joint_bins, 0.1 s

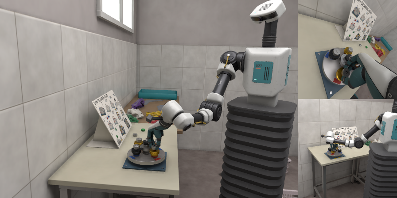R joints 37 3 62 -34 -110 102, 506 -357 950, 0 0 -100, -39 -92 0, 23, tips 15 27 124, 24 65 125, 6 66 125, -10 43 56, -22 42 51. Torso joints 450. Base. Camera 1339 199 1379, -80 -57 -20, -58 81 2

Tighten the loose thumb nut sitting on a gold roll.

114 129 152 130 145 88 23 128 124 130 128 129 129 128 129 129 128 128 128 128 128 128 128 128 128 128
